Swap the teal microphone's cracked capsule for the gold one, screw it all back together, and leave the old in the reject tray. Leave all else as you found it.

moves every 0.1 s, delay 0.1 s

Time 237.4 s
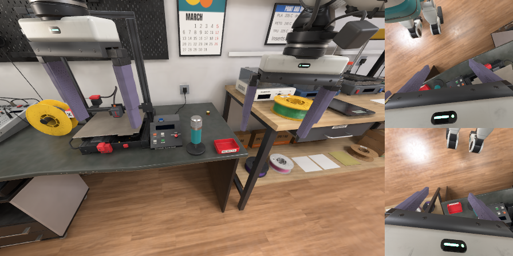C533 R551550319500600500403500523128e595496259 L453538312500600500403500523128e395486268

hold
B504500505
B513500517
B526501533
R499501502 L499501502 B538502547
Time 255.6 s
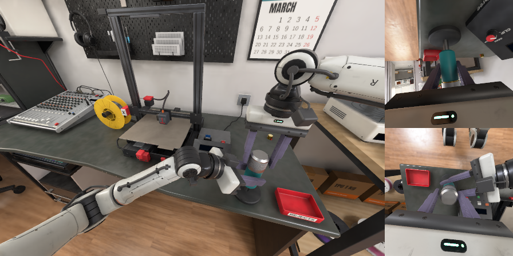C533 R550578318500600500408500540062e604518266 L555594318585548520477500597047e431594292

R500500500500554500500
R500499500500554500500
R500500500500554500500e498491497
R500500500500554500500
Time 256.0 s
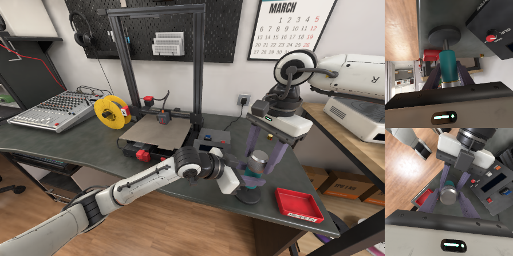C533 R550578318500600500467500594062e603515265 L555594318585548520477500597047e430595292

R500500500500554500500
R500500500500554500500e498490496
R500500500500554500500
R500499500500554500500
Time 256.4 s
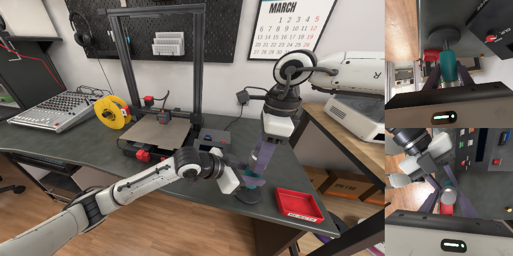C533 R550578318500600500548500588062e602510264 L555594318585548520477500597047e431595292

R500500500500554500500
R500500500501554500500e496488495
R500500500501554500500
R500499500500554500500
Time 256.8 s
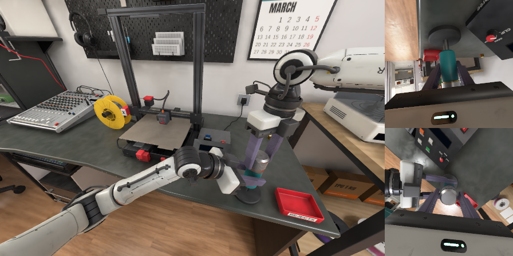C533 R550578318500600500597500524062e600506262 L555594318585548520477500597047e431594292

R500500499500554500500
R500500500500554500500e493486496
R500500500500554500500
R500499500500555500500
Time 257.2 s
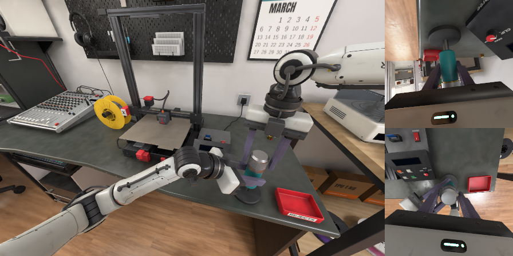C533 R550578318500600500583500445062e598501260 L555595318585548520477500597047e430595292

R500500499500551500500
R500500500500531500500
hold
hold
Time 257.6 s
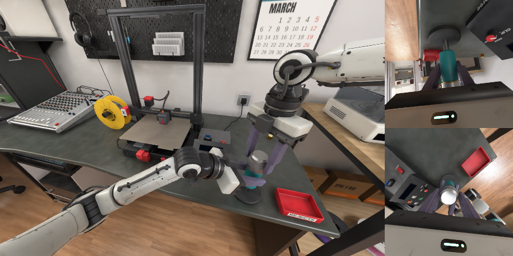C533 R550578318500600500538500407062e595497259 L555595318585548520477500597047e431595292

R500500500500500500476
hold
hold
hold
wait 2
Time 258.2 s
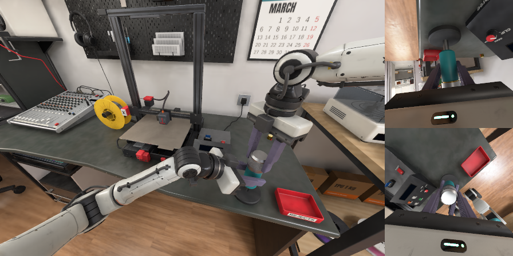C533 R550578318500600500538500407050e595497259 L555595318585548520477500597047e430595292

R500500500500496500500
R500500500500477500500
R500500500500456500500
R500500500500447500500e506510503
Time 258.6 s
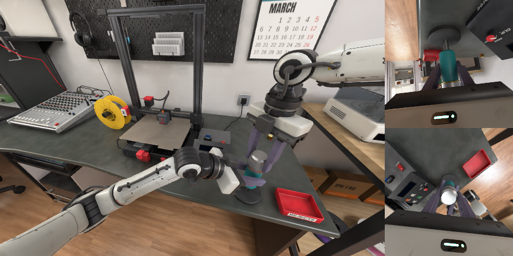C533 R550578318500600500551500414050e596498260 L555595318585548520477500597047e430595292

R500500500500446500500
R500500500500446500500
R500500500500446500500
R500500500500446500500
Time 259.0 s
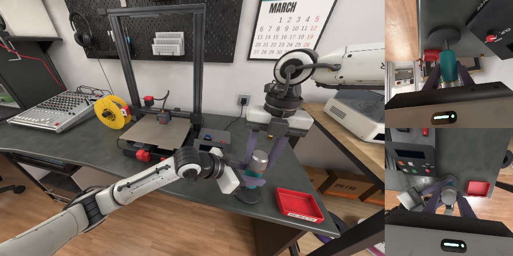C533 R550578318500600500598500479050e599503261 L555594318585548520477500597047e431594292

R500500500500446500500e504509503
R500500500500446500500
R500500500500446500500
R500500500500446500500
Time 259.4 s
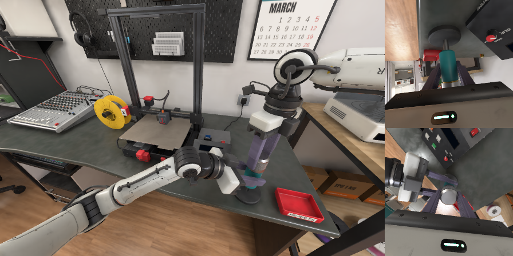C533 R550578318500600500582500558050e601508263 L555594318585548520477500597047e431594292

R500500500500446500500e503508502
R500500500500446500500
R500500500500445500500
R500500500500445500500
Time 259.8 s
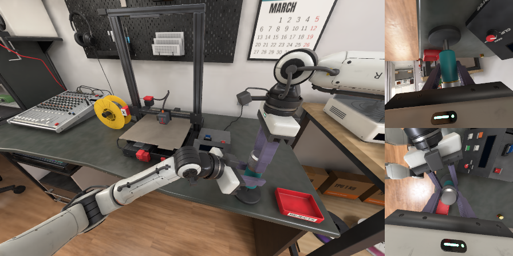C533 R550578318500600500512500599050e602512264 L555594318585548520477500597047e431594292

R500500500500446500500e501506502
R500500500500446500500
R500500500500446500500
R500500500500446500500
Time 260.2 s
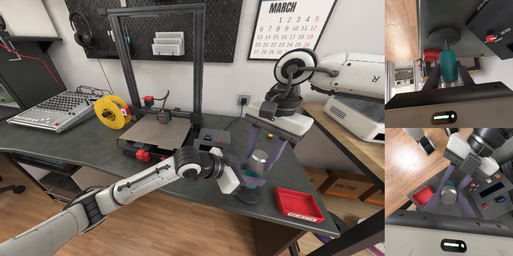C533 R550578318500600500435500576050e603515265 L555594318585548520477500597047e431594292

R500500500500446500500e501506502
R500500500500446500500
R500500500500449500512
R500500500500469500500
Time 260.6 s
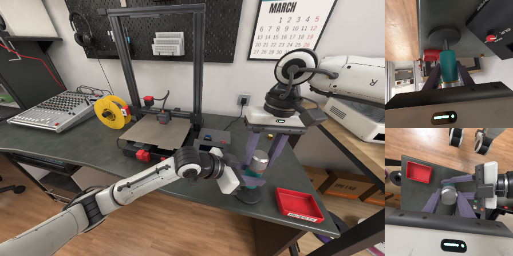C533 R550578318500600500401500513050e604519266 L555594318585548520477500597047e431594292

R500500500500490500500
hold
hold
hold
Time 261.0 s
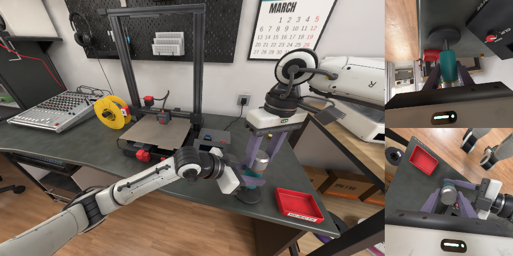C533 R550578318500600500403500475062e604520266 L555594318585548520477500597047e431595292

R500500500500503500500
R500500500500523500500
R500500500500544500500e499492498
R500500500500552500500
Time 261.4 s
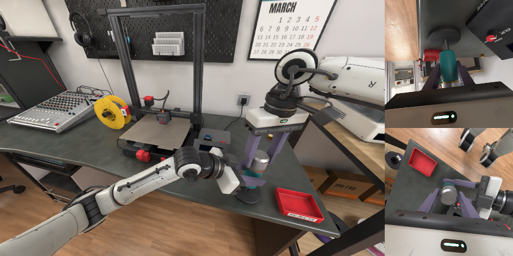C533 R550578318500600500402500482062e604520266 L555594318585548520477500597047e431594292

R500500500500554500500
R500500500500554501500e499492497
R499500500500554501500
R500499500500555500500
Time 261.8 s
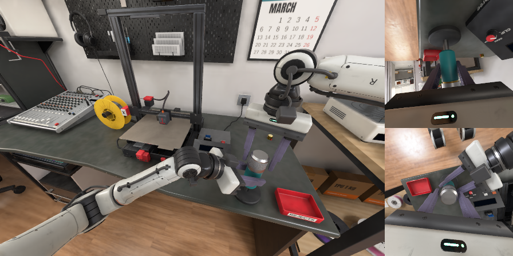C533 R550578318500600500418500558062e604516265 L555595318585548520477500597047e430595292

R500500499500554500500
R500500500500554500500e498490497
R501500500500554500500
R500499500500554500500
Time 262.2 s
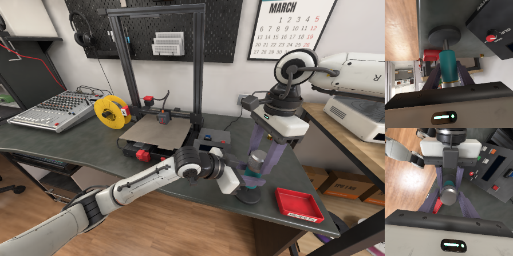C533 R550578318500600500498500600062e603513264 L555594318585548520477500597047e430595292

R500500500500554500500e497490496
R500500500500554500500
R500500500500554500500
R500500500500554500500
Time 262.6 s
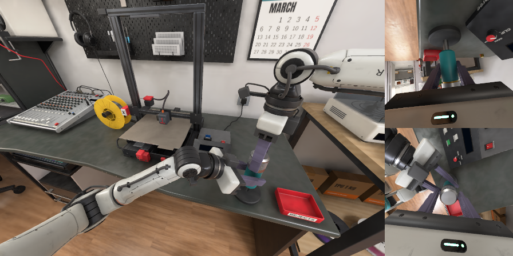C533 R550578317500600500572500569062e601508263 L555594318585548520477500597047e431594292

R500500500500554500500e495487496
R500500500500554500500
R500499499500554500500
R500500500500554500500
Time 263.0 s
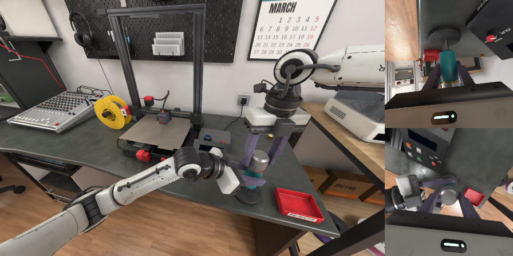C533 R550578318500600500600500493062e599504261 L555595318585548520477500597047e431595292

R499500500500554499500
R500500500500554499500e490486496
R500500500500550500500
R500499500500531500500
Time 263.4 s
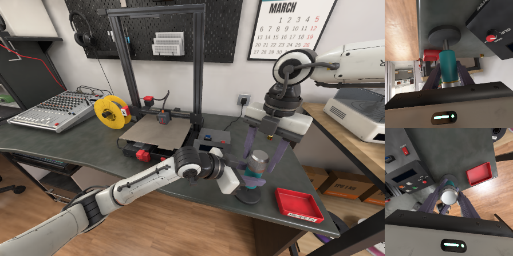C533 R550578317500600500570500428062e596499260 L555594318585548520477500597047e431595292

R500499500500511500500
hold
R501501500500500500475
hold
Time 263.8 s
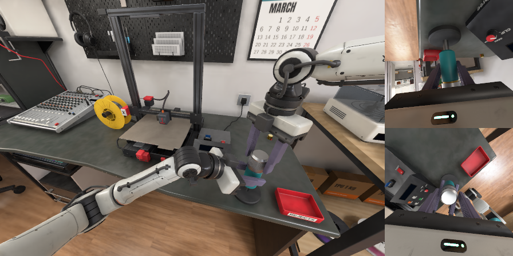C533 R550578318500600500537500407062e595497259 L555594318585548520477500597047e431594292

R500500500
hold
hold
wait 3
R500500500500476500500
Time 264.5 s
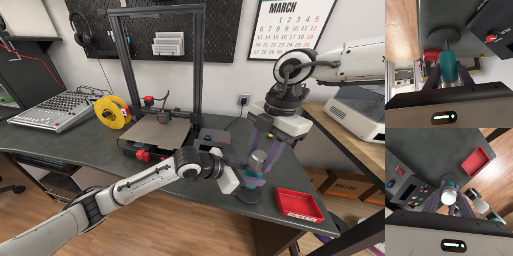C533 R550578318500600500537500407050e595497259 L555594318585548520477500597047e430594292

R500500500500453500500
R500500500500447500500
R500500500500446500500e506510503
R500500500500446500500
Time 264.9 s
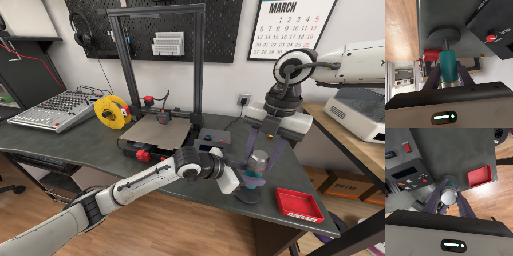C533 R550578318500600500581500441050e598501261 L555594318585548520477500597047e430594292

R500500499500446500500
R500500499500446500500
R500500500500446500500
R500500500500446500500e504508502
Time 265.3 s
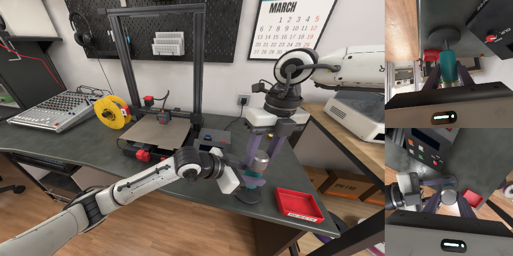C533 R550578318500600500598500520050e600506262 L555594318585548520477500597047e431594292

R500500500500446500500
R500500500500445500500
R500500500500445500500
R500500500500446500500e503508502
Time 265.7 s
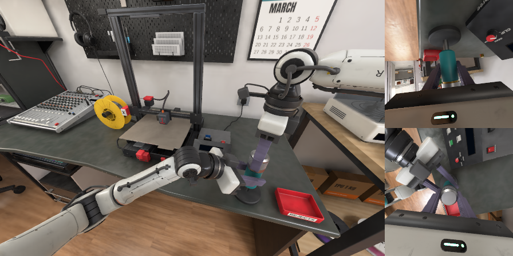C533 R550578318500600500551500586050e602510264 L555594318585548520477500597047e431594292

R500500500500446500500
R501500500500446500500
R501500500500446500500
R500500500500446500500e501506502
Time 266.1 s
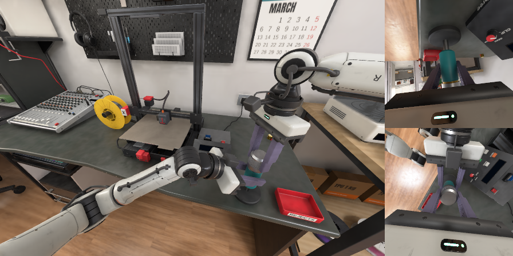C533 R550578317500600500471500596050e603514265 L555594318585548520477500597047e431594292

R500500500500446500500
R500500500500446500500
R500500500500446500500
R500500500500446500500e500505502
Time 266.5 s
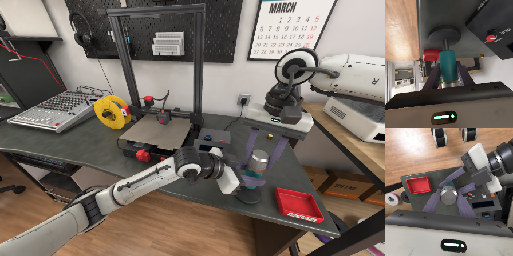C533 R550578317500600500410500543050e604518266 L555594318585548520477500597047e431594292

R500499500500449500500
R500498500500468500500
R500496500
hold
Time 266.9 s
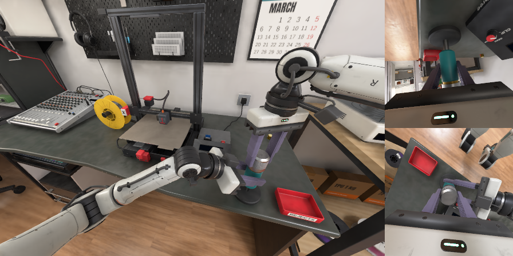C533 R550577317500600500403500476050e604520266 L555594318585548520477500597047e431594292

hold
hold
R500490500 L500500500500500500519
R500480500
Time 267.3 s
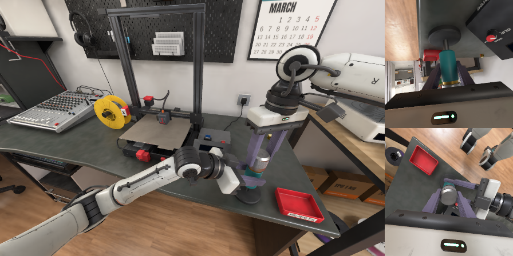C533 R550577317500600500403500475050e604520266 L555594318585548520477500597047e431594292

R500475500
R502476501 L499499499500500500528
R510477507500501500500 L492492498
R519479514500503500500 L483484496500500500507
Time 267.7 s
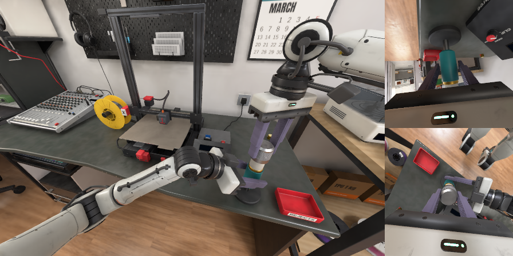C533 R550567318500600500403500475050e603516266 L555594318585548520477500597070e430594292

R528493520500505500500 L475476494
R534509523500506499500 L470470493500500500503
R531526520500507499500e506510500 L468464492
R524537516500508499500 L467460492
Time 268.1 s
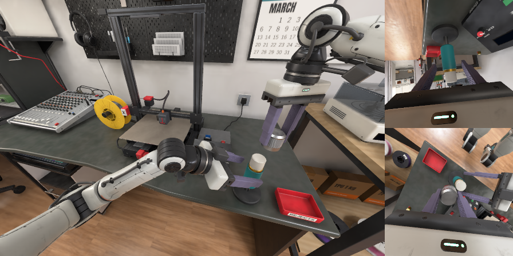C533 R562564326500600500402499482050e603516266 L544584316585548521477500597080e423591294

R517543512501507500500 L470456493
R513546510501507500500 L474454494
R512547508501507500500 L476452494
R511547507500506500500 L477453494
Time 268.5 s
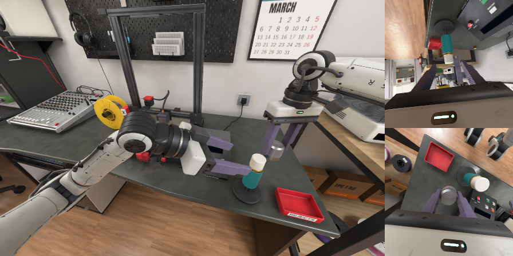C533 R570582331500600500400500493050e606524266 L531565313585548521477500597080e415581298

R510546507500506500500 L481460495
R509544506501506500500 L486470497
R506535504 L493484499
R503526502
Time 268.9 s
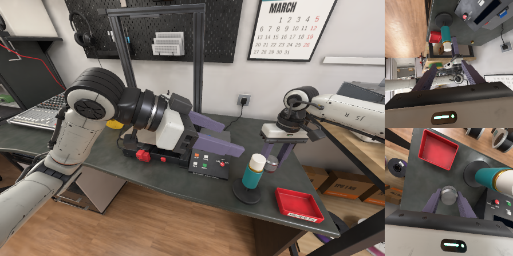C533 R575603334500600500400500503050e608534267 L522548310585548521477500597080e413570303

R501519501
R500514500
R499507500
hold
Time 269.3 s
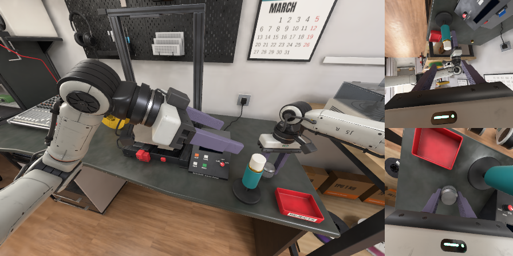C533 R575612335500600500400500503050e608538267 L522547311585548520477500597080e413569304

R500500500
hold
R500500500500500500514
hold
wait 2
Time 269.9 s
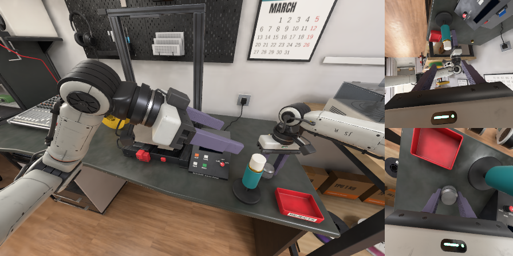C533 R575613335500600500400500503051e608538267 L522547311585548520477500597080e413569304

hold
hold
R500499500
R500492500
R500483500
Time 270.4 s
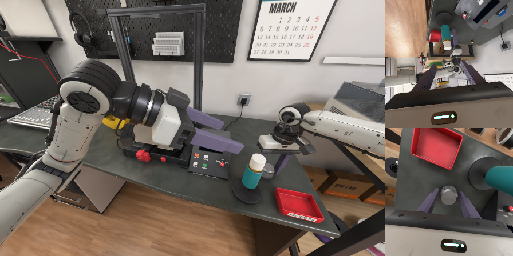C533 R575612335500600500400500503064e608538267 L522547311585548520477500597080e413569304

R500478500e499487500
R500475499e498485501
R497467497
R493458496
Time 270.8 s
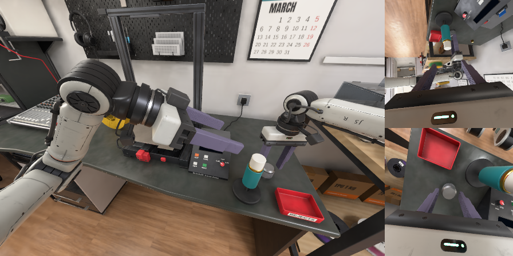C533 R575602335500600500400500503064e608533267 L522547311585548520477500597080e413569304

R490454493
R486453491
R484453489
R481455487499500500500
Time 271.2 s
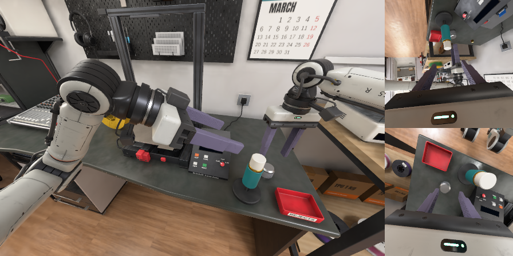C533 R570581331500600501400500503064e607525266 L522547311585548520477500597080e413569304

R476461484
R470469480499500500497
R465484477499500500497e493486499
R465499476
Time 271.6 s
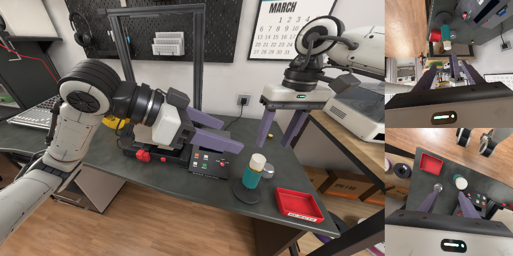C533 R558565323500600500400500503064e603516266 L522547311585548520477500597080e413569304

R476510483
R489514493
R497511498 L500500500
hold
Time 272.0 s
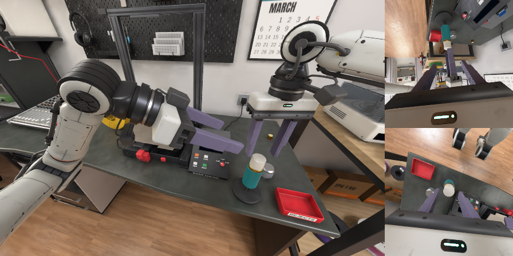C533 R550569317500600500400500503061e602515266 L522547311585548520477500597080e413569304

hold
hold
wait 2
R500509500500500500496
R501518500500500500493
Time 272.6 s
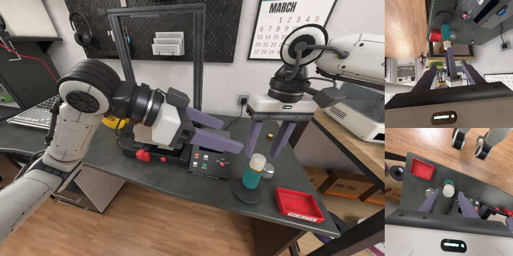C533 R550570317500600499400500503061e602516266 L522547310585548520477500597080e413569304

R501520501
R500516501
R500509500
hold
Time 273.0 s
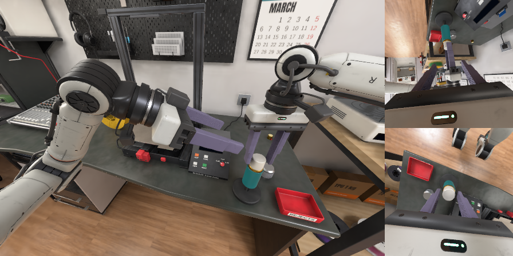C533 R550577318500600499400500503054e604519267 L522547310585548520477500597080e413569304

hold
R500500500501500500480
hold
R500499500500500500500
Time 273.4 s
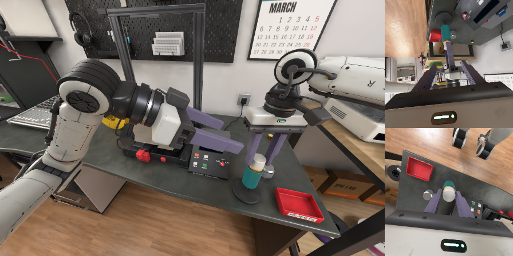C533 R550578318500600500400500503038e604520266 L522547310585548520477500597080e413569304

hold
hold
hold
R500484500
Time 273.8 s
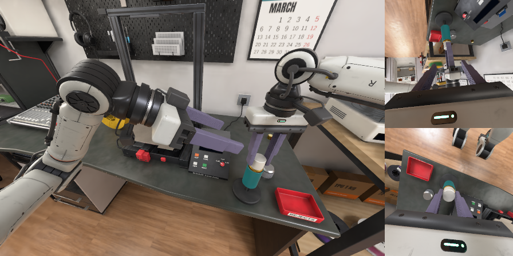C533 R550578318500600500400500503039e604520266 L522547310585548520477500597080e413569304

R501469502
R504469513
R508479526500501500500
R511501535500502500500e483499512
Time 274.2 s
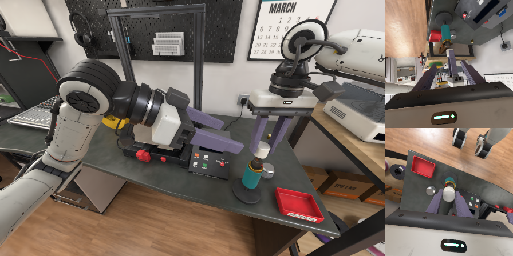C533 R551567322499600500400499503039e602516267 L522547311585548520477500597080e413569304

R512523538500503499500
R511538535501503499500
R509546530501502500500
R508549526501502500500
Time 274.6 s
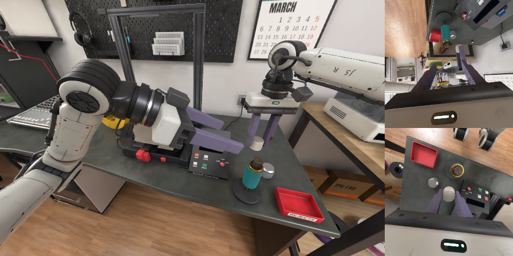C533 R555575335500600499400500507039e594519273 L522547310585548521477500597080e413569304

R508550524501503499500
R507550524
R507549522502502500500
R505542515
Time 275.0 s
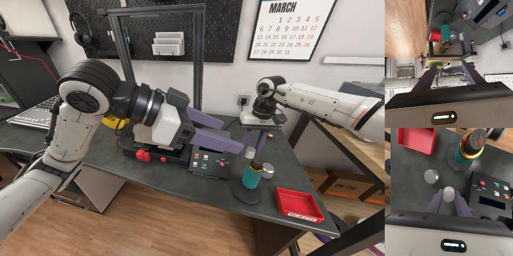C533 R559599347500600499401500511039e589531278 L522547310585548521477500597080e413569304

R502534508501501500500
R501526503
R500518501
R500509500
